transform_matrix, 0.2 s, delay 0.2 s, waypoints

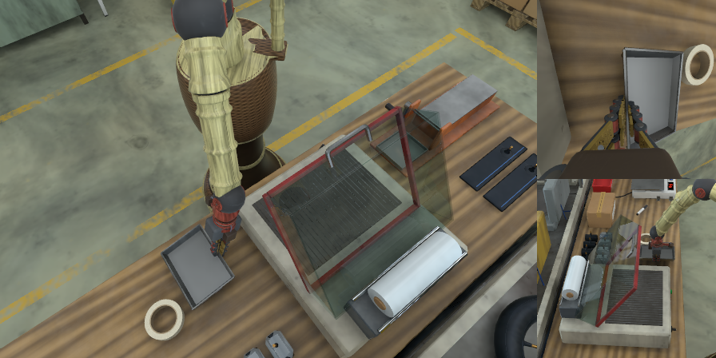R 666 95 52, 21 -23 -95, 66 -68 31, 4. Camera 984 345 1084, -50 -11 -86, -15 99 -4
matrix: 0.717 0.663 0.214 0.666 0.697 -0.681 -0.226 0.095 -0.005 0.311 -0.950 0.052; gripper: 0.004

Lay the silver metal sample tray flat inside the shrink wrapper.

matrix: 0.717 0.662 0.220 0.668 0.697 -0.676 -0.239 0.095 -0.009 0.324 -0.946 0.168; gripper: 0.000
